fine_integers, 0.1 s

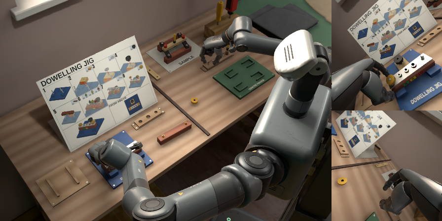R 443 -398 125, 0 0 -100, 100 5 0, 14, tips 17 25 123, 25 67 125, 6 44 75, -13 40 67. L 567 216 85, 1 0 -100, -92 38 0, 23, tips 16 -20 123, 26 -77 125, 6 -44 75, -13 -40 66. Base. Camera 56 770 1226, 29 -58 -76, -89 -46 1
44277,-39828,12478,21585,22806,-17,1366,1675,2545,12318,2534,6710,12477,560,4413,7451,-1310,4009,6654,56717,21617,8517,-17434,26077,-35,2331,1640,-2038,12345,2624,-7674,12515,560,-4365,7465,-1308,-3987,6627,0,0,0

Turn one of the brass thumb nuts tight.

44200,-39970,12454,21587,22810,12,1358,1697,2474,12314,2564,6667,12479,560,4389,7410,-1330,4006,6607,54650,20411,8903,-17376,26121,-34,2053,1645,-2031,12345,2552,-7189,12457,560,-4356,7417,-1321,-4021,6601,5,0,-11
